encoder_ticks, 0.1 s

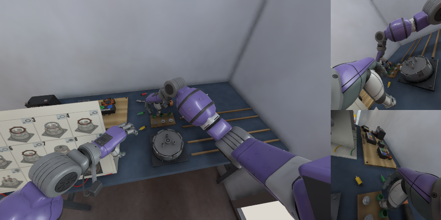R joints 55 18 -31 83 43 -71 -18, 564 -70 54, 1 0 -100, 71 71 1, 28, tips 15 25 124, 24 68 125, 6 69 125, -10 40 66. L joints 17 36 -23 136 33 -54 2, 383 59 113, 28 -26 -92, -67 63 -39, 70, tips 15 -4 125, 21 -89 125, 4 -89 125, -12 -90 122. Torso joints 488. Base. Camera 132 -20 539, 65 -17 -74, -25 -97 0
2671,2249,1698,2989,2542,1243,1846,28,15,25,124,24,68,125,6,69,125,-10,40,66,2236,2461,1785,3597,2428,1437,2071,70,15,-4,125,21,-89,125,4,-89,125,-12,-90,122,488,0,0,2048

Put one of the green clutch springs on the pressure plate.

2667,2246,1696,2983,2539,1252,1843,28,15,25,124,24,69,125,6,68,125,-10,40,67,2236,2461,1785,3597,2428,1437,2071,70,15,-5,125,21,-90,125,4,-90,125,-12,-90,122,488,0,0,2048
